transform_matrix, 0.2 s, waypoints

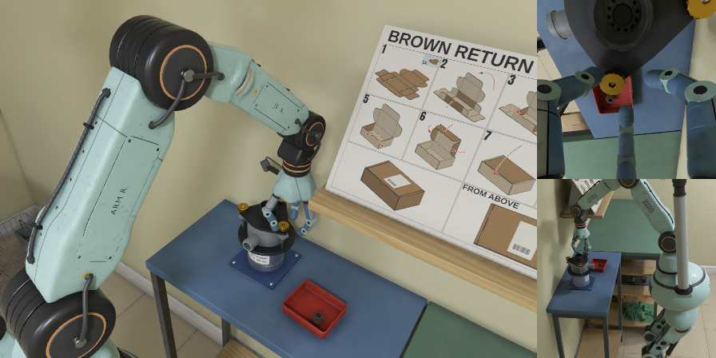R 471 -78 178, -1 0 -100, 78 -63 -1, 48, tips 0 -36 148, 26 15 147, -26 15 147. Base. Camera -157 -442 834, 66 46 -59, 59 -81 4
matrix: 0.628 0.778 -0.008 0.471 0.779 -0.628 0.004 -0.078 -0.002 -0.009 -1.000 0.178; gripper: 0.048; thumb: 0.000 -0.036 0.148; index: 0.026 0.015 0.147; middle: -0.026 0.015 0.147
base: 0.000 0.000 0.000

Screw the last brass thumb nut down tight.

matrix: 0.629 0.778 -0.003 0.488 0.778 -0.629 0.002 -0.074 0.000 -0.003 -1.000 0.178; gripper: 0.034; thumb: 0.000 -0.029 0.146; index: 0.027 0.016 0.147; middle: -0.027 0.015 0.147
